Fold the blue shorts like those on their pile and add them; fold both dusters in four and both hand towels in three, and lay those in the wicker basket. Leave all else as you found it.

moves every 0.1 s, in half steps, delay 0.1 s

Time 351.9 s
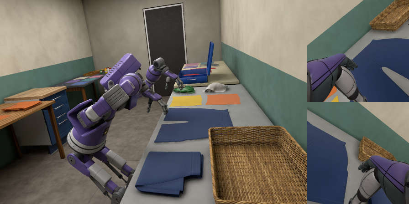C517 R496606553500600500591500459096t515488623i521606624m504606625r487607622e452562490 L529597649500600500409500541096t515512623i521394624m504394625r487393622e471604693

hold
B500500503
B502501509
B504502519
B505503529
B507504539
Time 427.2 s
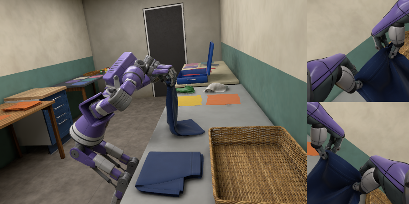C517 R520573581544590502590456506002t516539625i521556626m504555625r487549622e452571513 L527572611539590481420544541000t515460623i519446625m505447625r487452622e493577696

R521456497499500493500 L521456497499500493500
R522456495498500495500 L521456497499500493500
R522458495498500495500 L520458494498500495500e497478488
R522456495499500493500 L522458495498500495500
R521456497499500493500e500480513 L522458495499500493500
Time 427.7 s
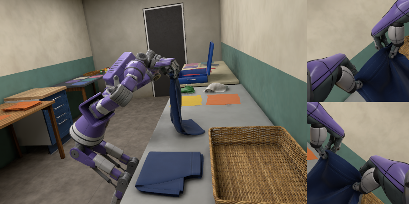C517 R526561579548588501588452506002t516539625i521556626m504555625r487549622e454567517 L533561610544587480422548541000t515460623i519446625m505447625r487452622e493572693

R522456495499500493500e502480514 L522456495497500492500
R522458495497500492500e512492517 L523458497499500493500
R524458496499500493500e519500520 L524458496499500493500
R525460494499500493500e518498519 L525460494498500495500
R525458494499500493500 L524458496498500495500
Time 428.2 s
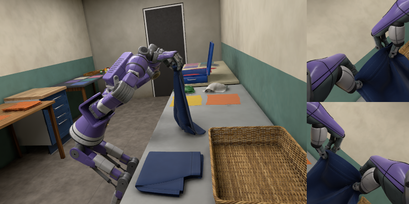C517 R533550578553585499584447507002t516539625i521556626m504555625r487549622e456564521 L539550609549585480425553540000t515460623i519446625m505447625r487452622e492568688

R524458496499500493500 L522458495499500493500
R522460495499500493500 L522460495497500492500
R524458496499500493500 L525460494497500492500
R525458494499500493500 L526458496
R525460494499500493500 L524458496499498493500
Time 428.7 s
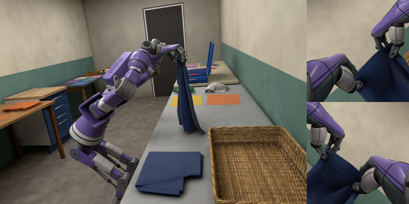C517 R539539577558582499581442508002t516539625i521556626m504555625r487549622e458561526 L546539607554581478428558539000t515460623i519446625m505447625r487452622e492564683

R522460495499500493500 L524462496499498493500
R520466496 L520468494498500495500
R517474497500500496500 L517474497
R512482499 L512482499500500496500
R507488499499500497500 L507488499
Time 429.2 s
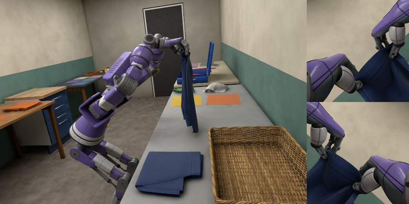C517 R545530576561579498579439508002t516539625i521556626m504555625r487549622e460557532 L552529606557579477431561539000t515460623i519446625m505447625r487452622e491559677

hold
hold
hold
hold
hold
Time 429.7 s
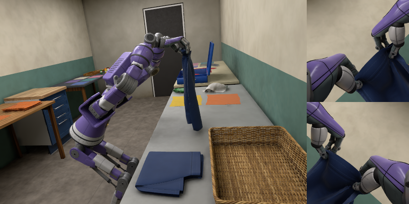C517 R546528575562578498578438509002t516539625i521556626m504555625r487549622e460556533 L553528606558578478432562539000t515460623i519446625m505447625r487452622e491559676

hold
hold
hold
hold
hold
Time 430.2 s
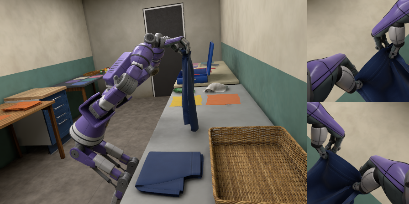C517 R546528575562578498578438509002t516539625i521556626m504555625r487549622e460556533 L553528606558578478432562539000t515460623i519446625m505447625r487452622e491559676

hold
hold
hold
hold
hold
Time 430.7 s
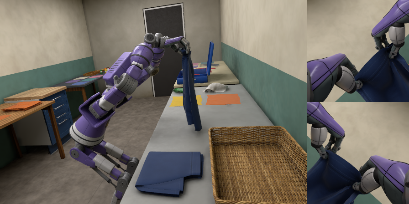C517 R546528575562578498578438509002t516539625i521556626m504555625r487549622e460556533 L553528606558578478432562539000t515460623i519446625m505447625r487452622e491559676

hold
hold
hold
hold
hold
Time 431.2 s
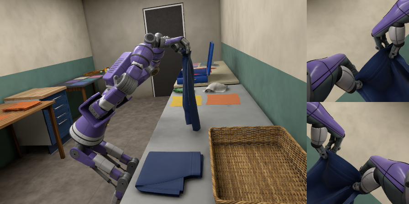C517 R546528575562578498578438509002t516539625i521556626m504555625r487549622e460556533 L553528606558578478432562539000t515460623i519446625m505447625r487452622e491559676

hold
hold
hold
hold
hold
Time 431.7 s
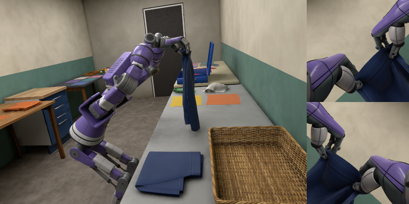C517 R546528575562578498578438509002t516539625i521556626m504555625r487549622e460556533 L553528606558578478432562539000t515460623i519446625m505447625r487452622e491559676

hold
hold
hold
hold
hold
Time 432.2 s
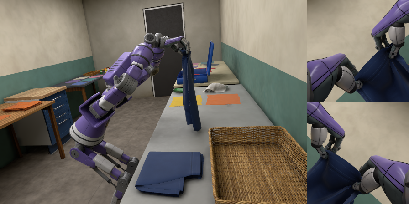C517 R546528575562578498578438509002t516539625i521556626m504555625r487549622e460556533 L553528606558578478432562539000t515460623i519446625m505447625r487452622e491559676

hold
hold
hold
hold
hold
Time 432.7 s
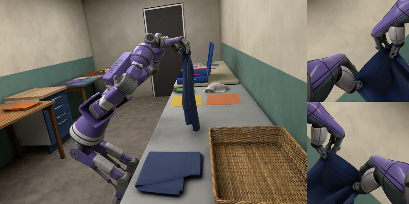C517 R546528575562578498578438509002t516539625i521556626m504555625r487549622e460556533 L553528606558578478432562539000t515460623i519446625m505447625r487452622e491559676

hold
hold
hold
hold
hold
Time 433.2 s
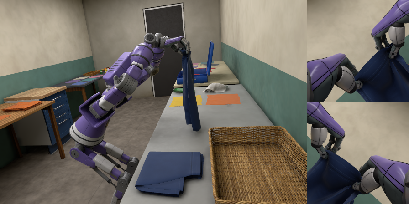C517 R546528575562578498578438509002t516539625i521556626m504555625r487549622e460556533 L553528606558578478432562539000t515460623i519446625m505447625r487452622e491559676

hold
hold
hold
hold
hold
hold
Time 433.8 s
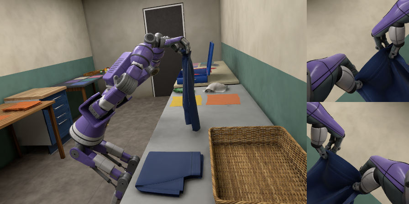C517 R546528575562578498578438509002t516539625i521556626m504555625r487549622e460556533 L553528606558578478432562539000t515460623i519446625m505447625r487452622e491559676

hold
B497500500
B486500500
B471500500
B457500500
Rt501515494i499489496m500495498 B446500500
Rt501517493i499488495 B441500500
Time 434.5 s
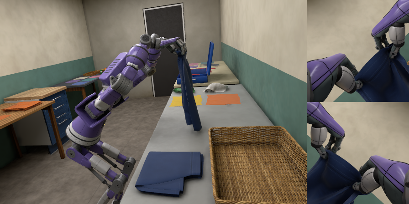C517 R537529577562579498578438509002t516539625i521556626m504555625r487549622e450556535 L543528608558578478431562539000t515460623i519446625m505447625r487452622e481559678

Rt500512496i499491497m500496499 B440500501
B444500501
Rm500496498 B450500500
Rt501514495i499490496m500496498r500499500 B463500500
Rt500513496 B477500500
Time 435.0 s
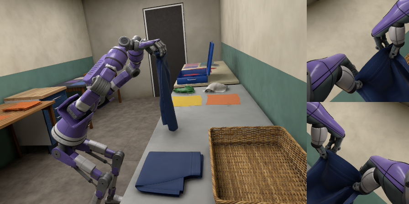C517 R504528584562578498578438509001t516539625i521556626m504555626r487549622e417556542 L510527615559578478432562538000t515460623i519446625m505447625r487452622e448559685

hold
hold
Ri500490497
hold
hold
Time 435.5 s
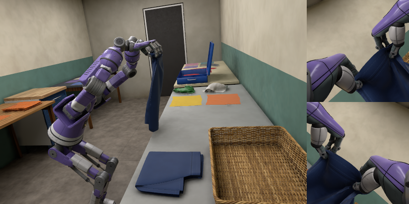C517 R502529585562578498578438509001t516539625i520557626m504555626r487549622e415557542 L508528615558578478431562538000t515460623i519446625m505447625r487452622e446559686

Rm501495498
Rr500499500
hold
hold
hold
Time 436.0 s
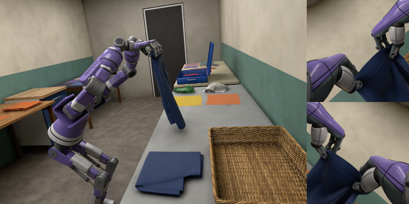C517 R502528585562578498578438509001t516539625i521556626m504554626r487548622e415556542 L508528615558578478432562538000t515460623i519446625m505447625r487452622e446559686

hold
R500500500
Rt500514495
Ri499490496
hold
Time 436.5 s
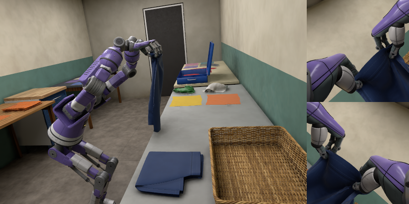C517 R501528585562578498578438509001t516539625i521556626m504554626r487548622e415557542 L508528615558578478432562538000t515460623i519446625m505447625r487452622e446559686

hold
hold
R493500501 L493500501
R486500502 L486500502
R474502504501500503500 L475500506501500503500
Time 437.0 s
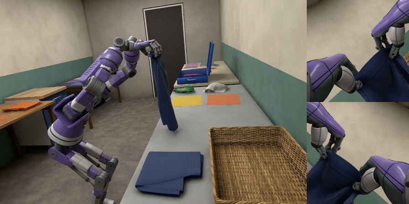C517 R501528585562578498578438509001t516539625i521556626m504554626r487548622e415557542 L507528615558578478432562538000t515460623i519446625m505447625r487452622e446559686

R465504508t501516494i500488496 L466500507500500504500
R456506509500500504500t501519493i499487495m500494497 L456502509502500505500
R451508511501500507500t501521492i499485495m500493497e494504489 L451504511501500507500
R452510509501500507500t501523490i498484493e502510492 L452504509501500507500
R461514508501500507500t502526489i499482493m500492496e501508494 L462506507501500507500e503506499
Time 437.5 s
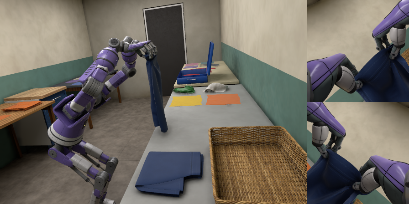C517 R492530587560580499580441508001t516539625i521556626m504554626r487548622e413557538 L498529617555580478429559539000t515460623i519446625m505447625r487452622e445558689

R472514505501500507500t502527488i499482492m500491496 L471508506501500507500e507510494
R479514503501500507500 L479510503503500508500e503504497
R488514503501500507500 L488508501503500508500
R497516501501500507500r501499500 L498510499501500507500
R512516499501500507500t501524490i495484494m501494497 L512512499501500507500
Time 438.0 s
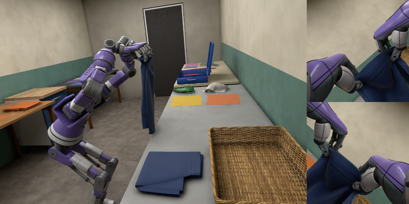C517 R484534588555584499583445508000t517540625i525555626m503552625r487548622e412558536 L490531619550584480426554540000t515460623i519446625m505447625r487452622e445559689

R522518495501500507500t500516494i496489496m501497498 L522514495501500507500
R529518494502500505500t500513495i497490496 L530516492502500505500
R536520492502500505500t500514495i499489496 L537518491502500505500
R542520491502500505500i498489496 L544518491500500504500
R546520490501500507500 L548520491500500504500
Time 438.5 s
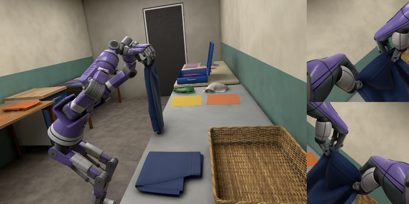C517 R491539587549587501587451507000t516540625i522556627m503552625r488547622e415561538 L497536617545587481423549540000t515460623i519446625m505447625r487452622e447561686

R546520490501500507500 L548522491502500505500
R544522490 L546522490502500505500
R544524491500500504500 L544522490500500504500
R539524492502500505500 L542522491500500504500
R534522493502500505500 L538522493499500506500
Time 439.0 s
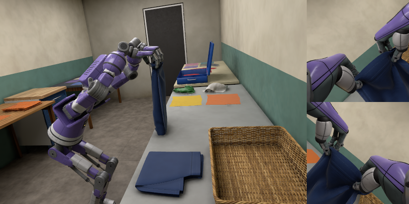C517 R502545584545589501589455506000t515539625i521556627m503552625r488547622e419562541 L508541615541589481420545541000t515460623i519446625m505447625r487452622e449563681

R532522493500500504500 L532522493501500507500
R530524492500500504500 L529524494502500505500
R529526494502500505500 L531526494502500505500
R529526494502500505500 L531528494500500504500
R529526494502500505500 L529526494500500504500
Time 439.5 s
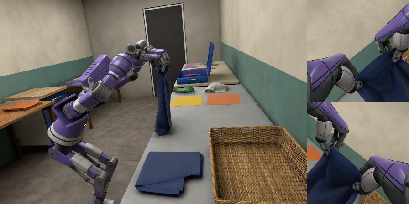C517 R511552583540592503592460506000t515539625i521556626m503552625r488547622e423565545 L518548613535592482418539542000t515460623i519446625m505447625r487452622e450565676

R529530494501500507500 L529528494502498505500
R528530495501500507500 L529528494502498505500
R527528495m501496499 L529530494502500505500
R527530495500500504500 L529532494502500505500
R527532493501502507500 L528532495501500507500e496498485
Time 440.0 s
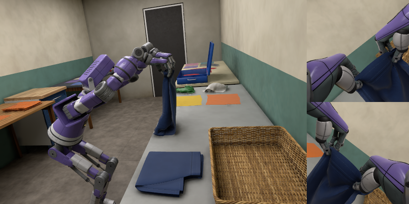C517 R519560581535594504593465506000t515539625i521556626m504552625r488547622e426568549 L526556611530594484416534542000t515460623i519446625m505447625r487452622e451567670

R527532495501500507500 L527532495499500506500e498496486
R524532496502500505500 L526530496500500504500
R522530495500500504500 L524532496500500504500
R520526494500500504500 L520526494500500504500
R515522496501500503500 L515522496500500504500
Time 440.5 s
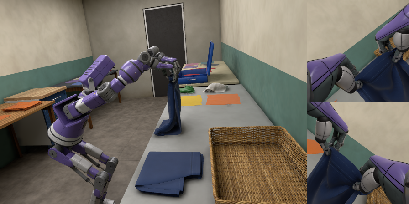C517 R524568580530595505595470505000t515539625i521556626m504552626r488547622e428570553 L532564610525595484414530542000t515460623i519446625m505447625r487452622e451567667

R510516498 L510514498501500503500
R505510498499500502500 L505508498
L503502499
hold
R500498500
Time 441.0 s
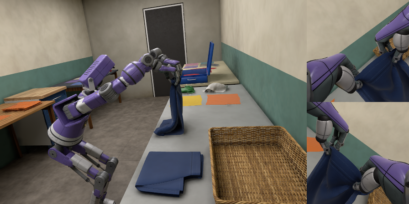C517 R527572579527596505596472505000t515539625i521555626m504552626r488547622e429571555 L535568609523596484414528542000t515460623i519446625m505447625r487452622e451568663

hold
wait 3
B501500500
B510500500
B525500500
B541500500
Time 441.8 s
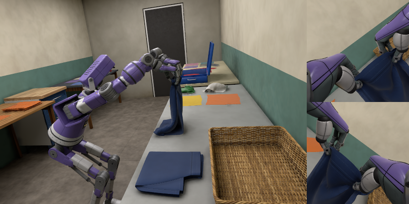C517 R528571579528596505596472505000t515539625i521555626m504552626r488547622e431570555 L536567609524596484414528542000t515460623i519446625m505447625r487452622e452568663

L512508499501500503500 B550500500
B551500500
B543500500
B529500500
hold
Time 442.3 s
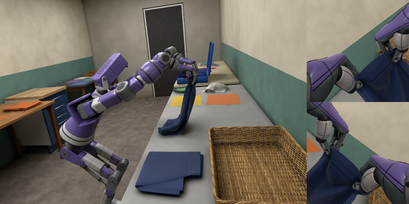C517 R555572574527596505596472505000t515539625i521555626m504552626r488547622e456570550 L562568604523596485414527542000t515460623i519446625m505447625r487452622e477567657

L493496501
hold
hold
hold
hold
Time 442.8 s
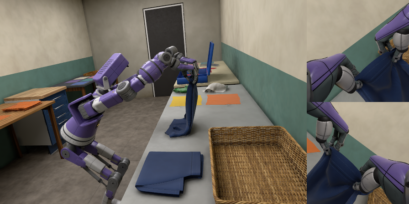C517 R554572574528596505596472505000t515539625i521555626m504552626r488547622e456570550 L561568604523596485414527542000t515460623i519446625m505447625r487452622e477567657

hold
hold
R500500500 L500500500
hold
hold
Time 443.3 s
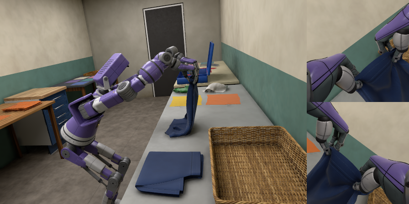C517 R554572574528596505596472505000t515539625i521555626m504552626r488547622e456570550 L562568604523596485414527542000t515460623i519446625m505447625r487452622e477567657

hold
R497498501 L497500501
R496500500 L496500500 B501500500
R493500501 L495500502 B503500500
R493500501 L492500503 B505500500
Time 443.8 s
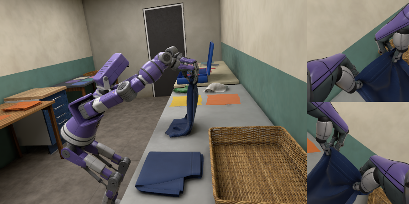C517 R554572574528596505596472505000t515539625i521555626m504552626r488547622e456571550 L561568604523596485414528542000t515460623i519446625m505447625r487452622e478568658

R490500502 L491500505 B506500500
R488500503 L488500503 B506500500
R486498502 L484500501 B507500500
R481498502 L481500502 B509500500
R480500504 L482500505 B510500500
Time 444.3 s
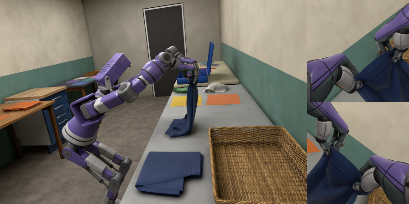C517 R554571574528596505596472505000t515539625i521555626m504552626r488547622e458572545 L561568604523596485414528542000t515460623i519446625m505447625r487452622e482570662

R480502504 L481500507 B510500500
R478500505 L478498505 B511500500
R476498504 L475498506 B512500499
R475498506 L475500506 B513500499
R473500505 L473502505 B514500500
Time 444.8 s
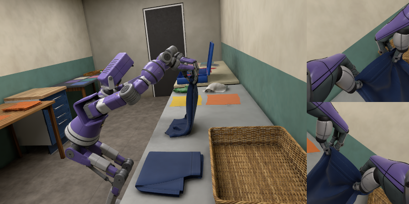C517 R554572574528596505596472505000t515539625i521555626m504552626r488547622e462573539 L561568604523596485414528542000t515460623i519446625m505447625r487452622e488572667

R471498506 L471500506 B515500500
R469498506t501515495 L471498506 B516500500
R471500506t501516495i499488496m500496498 L471500506 B516500500
R469500506t501515495i499489496 L468500507 B516500500
R466498507 L468500507 B516500500
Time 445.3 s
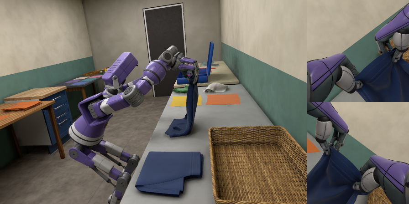C517 R554572574528596505596472505000t515539625i521555627m504552626r488547622e467574532 L562568604523596485414528542000t515460623i519446625m505447625r487452622e497574672

R466498507 L466500507 B517500500
R466498507 L466500507e495496524 B517500500
R468500507 L468500507e496498523 B518500499
R465498508 L465498508e498502519 B518500499
R465500508 L465500508e498504519 B518500500
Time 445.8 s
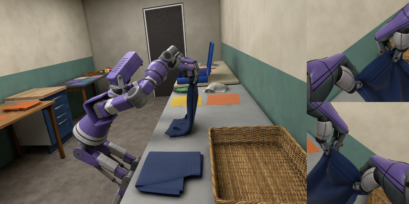C517 R554572574528596505596472505000t515539625i521555627m504552626r488547622e473574525 L562568604523596484414528542000t515460623i519446625m505447625r487452622e505575676

R466500507 L465500508e496498518 B518500500
R465498508 L465498508 B517500500
R466498507 L466498507 B517500500
R466498507 L466498507 B517500500
R468500507 L468500507 B517500499
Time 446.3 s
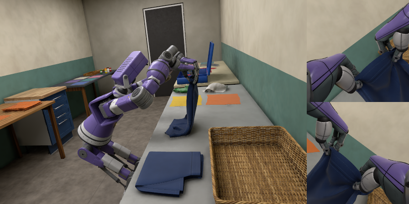C517 R554572574528596505596472505000t515539625i521555627m504552626r488547622e479574519 L562568604523596484414528542000t515460623i519446625m505447625r487452622e513575679

R468500507 L468500507 B517500499
R471500506 L470500508 B516500500
R471500506 L471500506 B515500500
R471498506 L471500506 B514500500
R472498505 L473498505 B514500500
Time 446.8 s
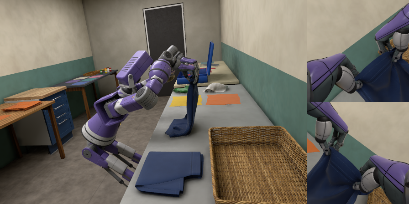C517 R554572573528596505596472505000t515539625i521555627m504552626r488547622e486574514 L562568604523596484414528542000t515460623i519446625m505447625r487452622e522576680

R473498505 L473498505 B513500500
R475498506 L475500506 B513500500
R480500506 L480500506 B511500500
R479500503 L480498504 B510500500
R481500502 L481498502 B509500500
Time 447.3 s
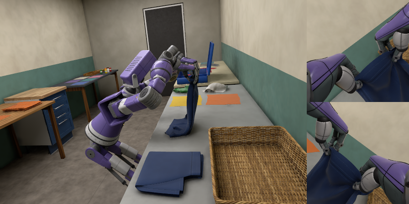C517 R554572573528596505596472505000t515539625i521555627m504552626r488547622e490573512 L562568604523596484414528542000t515460623i519446625m505447625r487452622e527575681

R483498503 L481500502 B509500500
R485498504 L485500504 B508500500
R488498503 L488500503 B507500500
R490498502 L490500502 B505500500
R493500501 L492500503 B504500499
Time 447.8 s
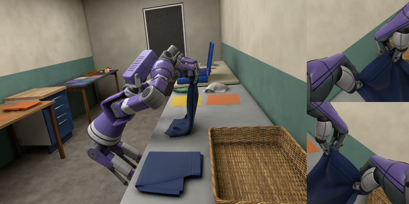C517 R554572573528596505596472505000t515539625i521555627m504552626r488547622e493573510 L562568603523596484414528543000t515460623i519446625m505447625r487452622e531575681

R493500501 L495500502 B503500499
L496498500
hold
hold
hold
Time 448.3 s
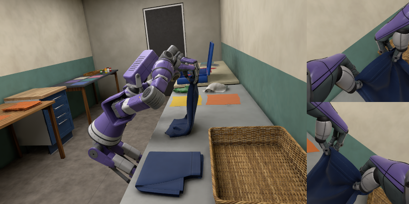C517 R554572573527596505596472505000t515539625i521555627m504552626r488547622e494573510 L562568603523596484414527543000t515460623i519446625m505447625r487452622e532575681

hold
hold
hold
hold
hold
hold
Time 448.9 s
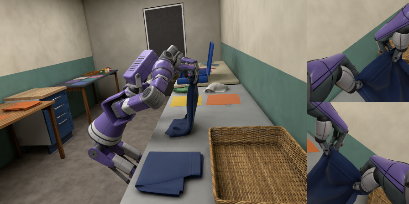C517 R554572573527596505596472505000t515539625i521555627m504552626r488547622e494573510 L562568603523596484414527543000t515460623i519446625m505447625r487452622e532575681

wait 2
R503502499 L503502499
R505506498 L507506499
R512512497 L512512499
R517516497499500502500 L519518498501500503500
R524522496501500503500 L524524496
R528526495501500503500 L529528494
